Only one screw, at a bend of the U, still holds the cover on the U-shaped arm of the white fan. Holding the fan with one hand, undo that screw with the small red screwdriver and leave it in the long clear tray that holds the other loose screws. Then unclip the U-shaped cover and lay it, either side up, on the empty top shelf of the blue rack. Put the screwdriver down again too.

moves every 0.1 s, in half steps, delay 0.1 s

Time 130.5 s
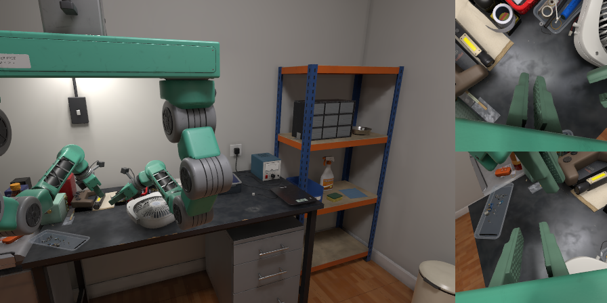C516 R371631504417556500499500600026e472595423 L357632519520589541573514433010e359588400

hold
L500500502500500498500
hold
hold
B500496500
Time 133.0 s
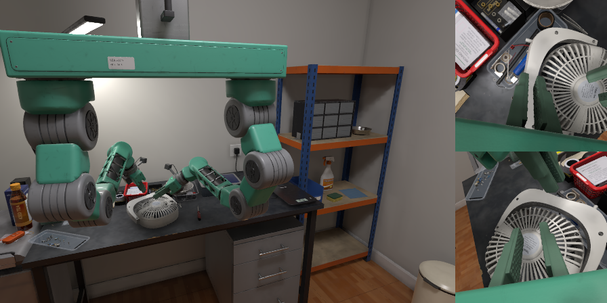C516 R414633520417556500499499600026e515597439 L399633535520589541573514433010e401591416

R506532503 L502520502
R504524503
R502520498
R505520497 L500502500
R505522497498500498500
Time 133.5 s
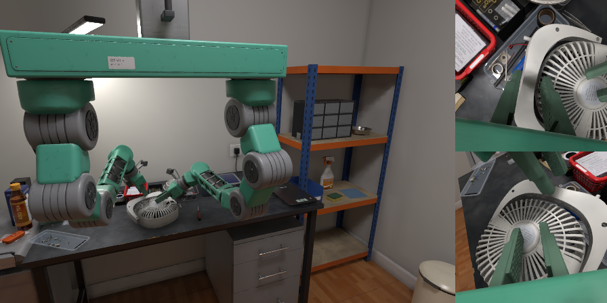C516 R415637520416555500499499600026e515598439 L400637535521589541572514433031e401592416

hold
hold
L500508502
L497518504
L497522504
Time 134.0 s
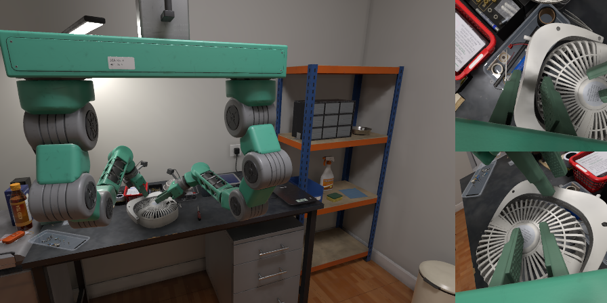C516 R415638520416554499499500600026e515598439 L399638535521589541572514432031e401592417

L497518504
L500516502
L500514500
L500508500
hold
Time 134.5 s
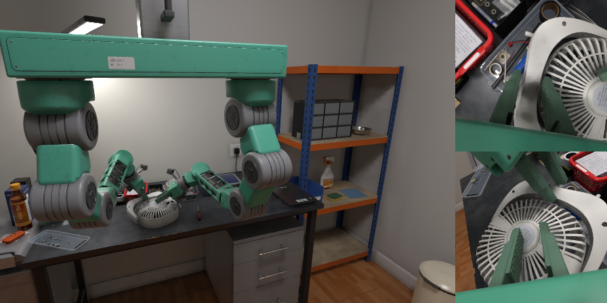C516 R415638520416554499499500600026e515598439 L399642536521589541572514433031e401593417

hold
L502504498
hold
L502504498500500502479
hold
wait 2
